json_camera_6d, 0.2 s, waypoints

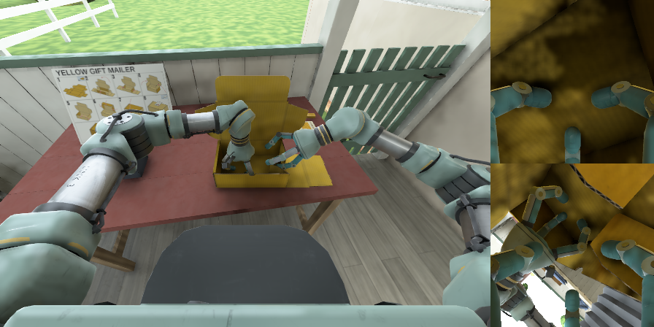R 92 -19 559, -82 38 43, 24 91 -35, 72, tips 0 -44 146, 39 22 147, -38 22 146. L -14 23 658, 2 65 76, -100 2 1, 47, tips 0 30 132, 28 -16 132, -28 -16 133. Base. Head 0 49. Camera 512, 0 -66 -75
{"right": {"position": [0.092, -0.019, 0.559], "rotation": [0.521, 0.185, 0.834, 0.239, 0.906, -0.350], "gripper": 0.072, "thumb": [0.000, -0.044, 0.146], "index": [0.039, 0.022, 0.147], "middle": [-0.038, 0.022, 0.146]}, "left": {"position": [-0.014, 0.023, 0.658], "rotation": [0.011, 0.756, -0.654, -1.000, 0.021, 0.008], "gripper": 0.047, "thumb": [0.000, 0.030, 0.132], "index": [0.028, -0.016, 0.132], "middle": [-0.028, -0.016, 0.133]}, "base": [0.000, 0.000, 0.000], "head": [0.000, 0.851]}

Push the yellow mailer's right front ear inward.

{"right": {"position": [0.077, -0.004, 0.545], "rotation": [0.437, 0.017, 0.899, 0.372, 0.907, -0.198], "gripper": 0.072, "thumb": [0.000, -0.044, 0.146], "index": [0.039, 0.022, 0.146], "middle": [-0.038, 0.022, 0.146]}, "left": {"position": [-0.014, 0.028, 0.663], "rotation": [0.000, 0.756, -0.654, -1.000, 0.009, 0.010], "gripper": 0.049, "thumb": [0.000, 0.030, 0.134], "index": [0.030, -0.016, 0.134], "middle": [-0.028, -0.016, 0.133]}, "base": [0.000, 0.000, 0.001], "head": [0.000, 0.834]}
